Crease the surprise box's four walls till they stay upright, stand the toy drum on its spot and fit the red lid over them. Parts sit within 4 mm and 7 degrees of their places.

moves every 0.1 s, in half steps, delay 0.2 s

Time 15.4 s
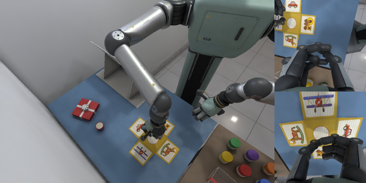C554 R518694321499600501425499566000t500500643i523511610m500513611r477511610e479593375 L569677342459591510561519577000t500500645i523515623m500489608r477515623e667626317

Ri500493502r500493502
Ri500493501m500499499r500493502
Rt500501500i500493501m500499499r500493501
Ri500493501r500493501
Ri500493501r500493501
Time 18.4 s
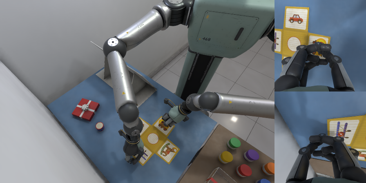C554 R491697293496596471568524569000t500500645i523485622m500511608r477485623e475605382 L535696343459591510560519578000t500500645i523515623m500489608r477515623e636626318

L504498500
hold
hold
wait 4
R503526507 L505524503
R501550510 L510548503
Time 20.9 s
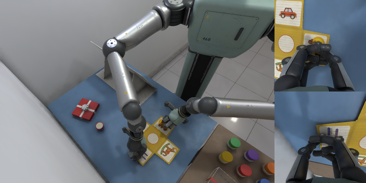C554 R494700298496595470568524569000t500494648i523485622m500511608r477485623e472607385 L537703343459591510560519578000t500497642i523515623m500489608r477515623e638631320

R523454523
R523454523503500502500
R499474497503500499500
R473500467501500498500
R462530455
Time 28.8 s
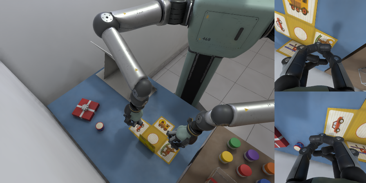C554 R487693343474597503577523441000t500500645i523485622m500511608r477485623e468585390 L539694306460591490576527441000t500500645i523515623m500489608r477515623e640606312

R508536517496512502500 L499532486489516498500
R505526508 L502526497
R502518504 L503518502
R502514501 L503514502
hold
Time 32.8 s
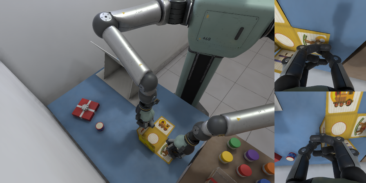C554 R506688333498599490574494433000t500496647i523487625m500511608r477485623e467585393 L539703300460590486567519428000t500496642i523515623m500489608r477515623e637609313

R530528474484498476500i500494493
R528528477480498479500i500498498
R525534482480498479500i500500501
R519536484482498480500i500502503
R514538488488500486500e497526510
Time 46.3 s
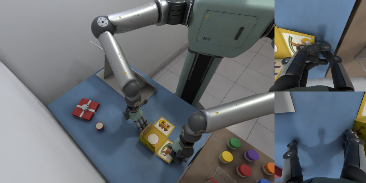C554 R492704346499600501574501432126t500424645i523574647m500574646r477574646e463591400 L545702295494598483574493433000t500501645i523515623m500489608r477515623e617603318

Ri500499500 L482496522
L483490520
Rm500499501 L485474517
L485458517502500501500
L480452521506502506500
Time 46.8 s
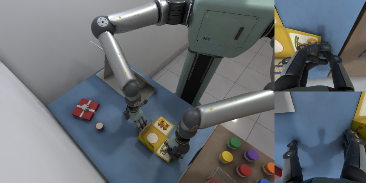C554 R492704346499600501573501432126t500424645i523574647m500574647r477574646e463591400 L541700299494598482574493433000t500501645i523516622m500489608r477515623e613602320

L475454525512502512500i500499501
L471460529519502511500
L467470531521504508500i500499502
Rm500500499 L462482535521504508500
Rr500501500 L463494538523502509500
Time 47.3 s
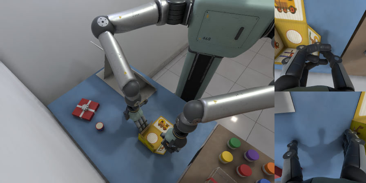C554 R492704346499600501573501432126t500424645i523573647m500573647r477573647e463591400 L533689306486599495573507432000t500502646i523515623m500489608r477515623e613598320

L464506536523502509500i500501498
Rm500501500 L468518534520502510500i500504496
L471530532516502512500i500506494
L474528527514500516500i500502498
L479532522514500516500i500499501
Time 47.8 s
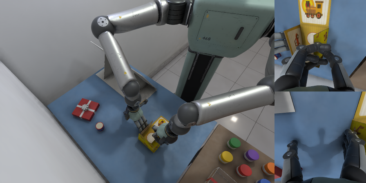C554 R492704346499600501573501432126t500424645i523574647m500574646r477574647e463591400 L522691316478596514570526433000t500501645i523516621m500489608r477515623e608603323

Ri500500501r500501499 L485536517512502514500
L489538514509502512500i500498502
L493536512505500508500
Ri500500499 L496520507
L501504503
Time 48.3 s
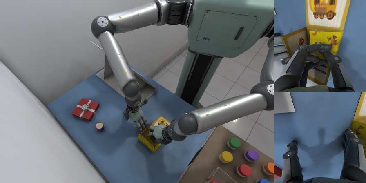C554 R492704346499600501574501432126t500424645i523574647m500574647r477574646e463591400 L517700321468592524566540436000t500500645i523515622m500489608r477515623e609612324

hold
Rr500502500
Ri500501500
hold
hold
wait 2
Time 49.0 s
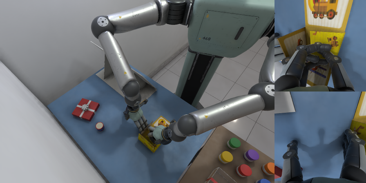C554 R492704346499600501573501432126t500424645i523574647m500574647r477574647e463591400 L517701321467591524566540436000t500498644i523515622m500489608r477515623e609613325

hold
hold
Rr500502499
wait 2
Rm500501500
hold
Rr500502499
Rm500501499 L503498502
L505486499
Rr500502499 L510470495
L517460487498500499500e509472485
L524458484494500494500
L528462482492500490500
Rr500499500 L528468477488498488500
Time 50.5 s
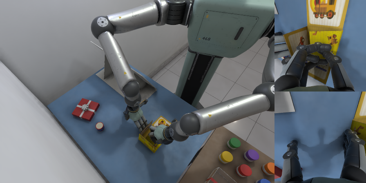C554 R492704346499600501574501432126t500424645i523574647m500575646r477575646e463592400 L519695318468592523566539436000t500499644i523515622m500489608r477515623e612607321

Rm500499501 L531476477486498489500
Rr500499501 L534480474483498490500
L533488476482498491500
L531488477482500491500
Ri500499500r500499500 L522460483485500491500
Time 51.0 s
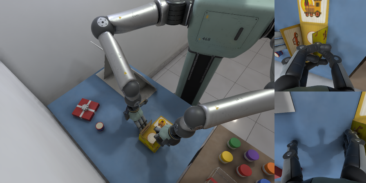C554 R492704346499600501574501432126t500424645i523575646m500575646r477575646e463592400 L527688311477597510570523433000t500500645i523515622m500489608r477515623e615600319

Rm500499500r500499500 L516434489485498491500e490432501
Rr500499500 L509450496
L506482501
L503498502501500498500
hold
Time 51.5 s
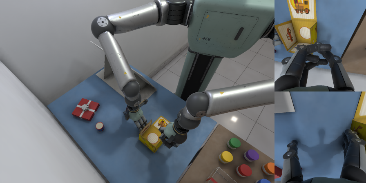C554 R492704346499600501574501432126t500424645i523574646m500574647r477574647e463592400 L532678308483599498572511431000t500500645i523515622m500489608r477515623e615590318

hold
hold
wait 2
Ri500500501
L503500502
hold
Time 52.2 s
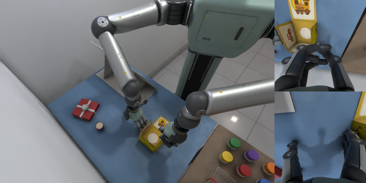C554 R492704346499600501574501432126t500424645i523574646m500574647r477574647e463592400 L532678307484599498572510431000t500500645i523515622m500489608r477515623e614590319

hold
hold
R491476511 L507498497
R480452518 L513498494500498500500
R474438512499492502500 L520496503502486501500
R467432504500484500500i500500499 L524494515505472503500
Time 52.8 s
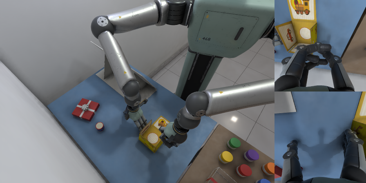C554 R490701347499600501574501432126t500424645i523574647m500574647r477574647e461589404 L532679307484599498572510432000t500500645i523515622m500489608r477515623e615590318

R453422488502472501500 L531498526508458502500e529492487
R439412472502460501500 L536502534511448502500e532492487
R435420453502452501500e504476498 L534506540512446503500e528498489
R439436435502448501500e519468460 L530512544512446503500e524510491
R451452416502444501500e535462428 L525512548512446500500
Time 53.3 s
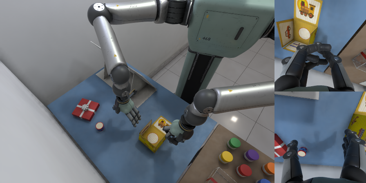C554 R477680344499600501589501453126t500424645i523574646m500574647r477574647e460581409 L540679313483599499591515462000t500500645i523515622m500489608r477515623e625589315

R464462398499440502500e546472409 L521514550512446500500
R486482393499438502500e558488397 L519520554513446501500
R507494392499436502500e569496394 L512520557512446503500
R529512398499438502500 L507522561511448502500e496528502
R546526406499440502500 L503526560512450500500e485512505
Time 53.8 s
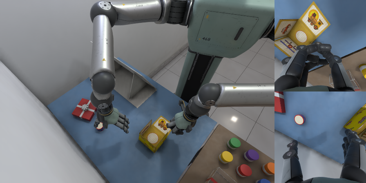C554 R466671318500600500600500507126t500424645i523574646m500574647r477574647e473574385 L545683326482598501597518514000t500500645i523515622m500489608r477515623e629597313

R562542418498440503500 L498530562512450500500e481518507
R572556436498444503500e567550433 L494532560512452500500
R579576459499450502500e552560450 L490538559512454500500
R572584478499458502500e538564465 L486538554509458501500
R556576492497470501500e524556480 L489536545507466500500
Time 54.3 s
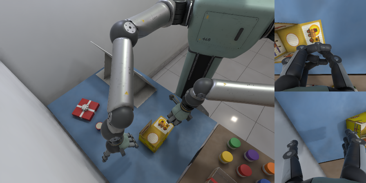C554 R481683295499600500581501559126t500424645i523574646m500574647r477574647e492584365 L544692342481598503580514558000t500500645i523515622m500489608r477515623e624605316

R537556501497482501500e513540489 L492532533504478500500
R518526504 L495526516502490501500
R510508503500498500500 L500524507
R503496502 L503518499
L504516500e507524504
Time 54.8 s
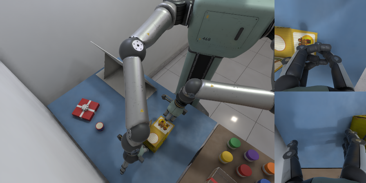C554 R492698294499600499567502574126t500424645i523574646m500574647r477574647e495593362 L541701351480598503565510575000t500500645i523515622m500489608r477515623e620612319

L503508499e508520502
hold
hold
R501516510 L500504496
R505532519 L499504495
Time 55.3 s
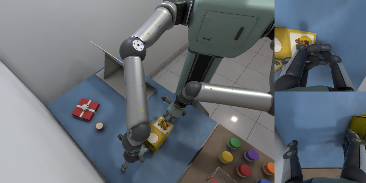C554 R492698294499600499567502574126t500424645i523574646m500574647r477574647e495593362 L542703351480598504565511575000t500498643i523515622m500489608r477515623e621615319

R506530518 L497504493
R506518509 L495504490
R505506503 L494502487
L492502483
L484502476
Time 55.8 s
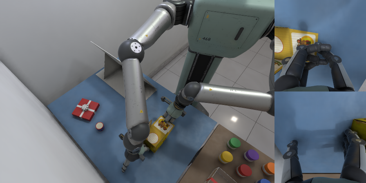C554 R493704297499600499567502574126t500424645i523574646m500574647r477574647e493596364 L540703350480598503565511575000t500498643i523515622m500489608r477515623e620615319

Ri500501500m500501500 L478502470
Rr500502499 L483496478500498500500
Ri500505499r500505499 L491488485
Ri500506498m500506498r500506498 L495480490
Ri500507498m500507498r500506498 L494470491
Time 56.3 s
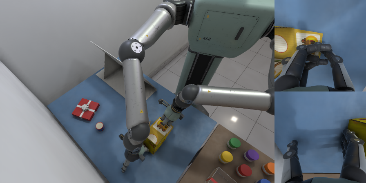C554 R492704296499600498567502574126t500424645i523570648m500570648r477570648e493596363 L537702345481598504565509575000t500507647i523515622m500489608r477515623e618614320

Ri500507497m500507497r500506497 L494460491
Rr500507497 L490454489
Ri500508497m500508496 L484450483497500501500
Ri500509497r500508497 L485450482
Ri500509496m500509496 L509470508e503482495
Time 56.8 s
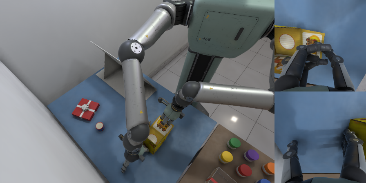C554 R492704296499600498567502574126t500424645i523571648m500571648r477571648e493596364 L535693343481598504565509576003t500510649i523515622m500489608r477515623e617608319

Rr500508497 L537498539e521492489
Ri500506497 L547528550501500503500e524510491
Ri500501499m500501500r500501499 L538548542
Ri500496502m500496502r500496501 L522556525
Ri500495502m500495502r500495502 L508550510
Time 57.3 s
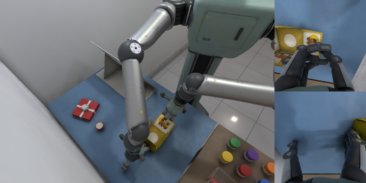C554 R493704297499600499567502574126t500424645i523580644m500579644r477579645e493596364 L541692350480598504565510576000t500501645i523515622m500489608r477515623e621609318

Ri500496502 L500532500
L498514499
Ri500498501m500499501
hold
Ri500498500r500499500
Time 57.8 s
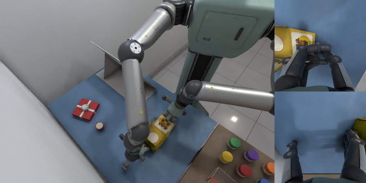C554 R493704297499600499567501574126t500424645i523575646m500575646r477575646e493596364 L542702351480598504565510576000t500501645i523515622m500489608r477515623e621614319

Rm500499500 L503498499
Ri500499500
hold
L498500496
L489502487
L485500482
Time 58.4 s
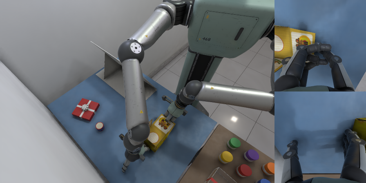C554 R493704297499600499567501574126t500424645i523574646m500574646r477574646e493596364 L542702351480598504565510576000t500501645i523515622m500489608r477515623e621613319

Ri500501500 L485494482
L487482483
L488464486
L484454483496500502500
L480452479492498505500r500499501e490466497
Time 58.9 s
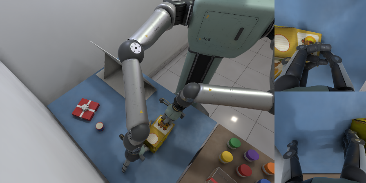C554 R493704296499600499567501574126t500424645i523574647m500574647r477574647e493596364 L538699346480598504565510576000t500501645i523515622m500489608r477516622e619611319

L476458471490498505500e487464499
L471466466486498503500r500499502
Rm500501500r500501500 L468476464483498501500r500499502
L466488460481498500500
L467502461483498501500
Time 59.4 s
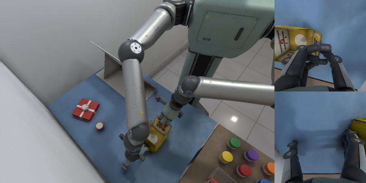C554 R493704296499600499567502574126t500424645i523573647m500573647r477573647e493596364 L530688337477597493563520575000t500504646i523515622m500489608r477514624e614602320

L468514464485498502500r500503497
Ri500502499m500502499 L470526465486498503500r500507494
L475532468489498507500
Ri500502499r500501499 L479528473489500510500r500501499
L485532479488500512500r500498502
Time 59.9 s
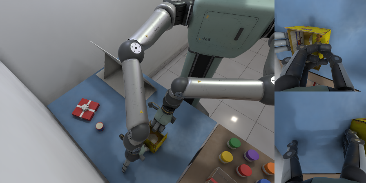C554 R492704296499600499567501574126t500424645i523574647m500574647r477574647e493596364 L521692327476595479562532572000t500501645i523515622m500489608r477518621e607603324

L488534486492500509500
L491538488494500506500e496520507
Rr500501500 L494528491
L498512499
hold
